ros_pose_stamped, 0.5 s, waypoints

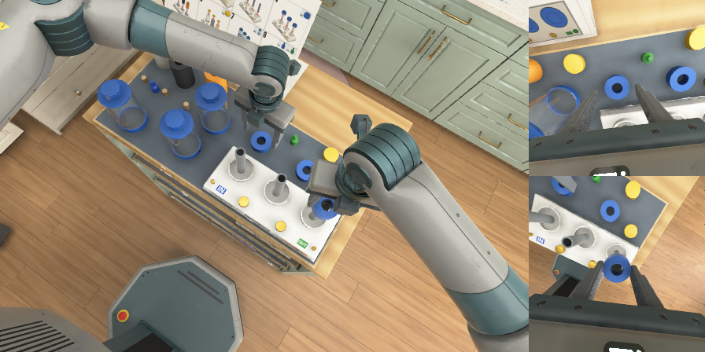R 549 -200 184, 0 0 -100, 33 -94 0, 55. L 653 24 67, 0 0 -100, 0 -100 0, 75. Base. Camera 350 -139 785, 28 13 -95, 55 -83 5
right_pose: {position: {x: 0.5492, y: -0.2004, z: 0.1838}, orientation: {x: -0.986, y: -0.170, z: 0.002, w: 0.000}}
right_gripper: {position: 0.0550}
left_pose: {position: {x: 0.6527, y: 0.0237, z: 0.0675}, orientation: {x: -1.000, y: 0.002, z: 0.000, w: 0.000}}
left_gripper: {position: 0.0754}
base: {forward: 0.0000, left: 0.0000, turn_left: 0.000}

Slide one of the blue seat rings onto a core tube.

right_pose: {position: {x: 0.5492, y: -0.2000, z: 0.1422}, orientation: {x: -0.986, y: -0.169, z: 0.002, w: 0.000}}
right_gripper: {position: 0.0451}
left_pose: {position: {x: 0.6513, y: 0.0232, z: 0.0488}, orientation: {x: -1.000, y: 0.002, z: 0.000, w: 0.000}}
